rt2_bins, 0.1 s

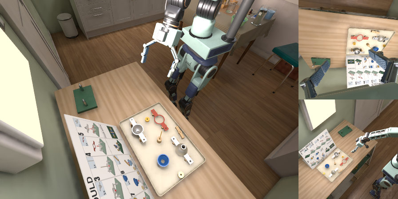R 480 204 264, 38 17 -91, -41 91 0, 138. Base. Camera 746 622 695, -30 -52 -80, -89 46 3

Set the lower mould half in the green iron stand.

0 128 128 128 128 128 128 0 130 127 128
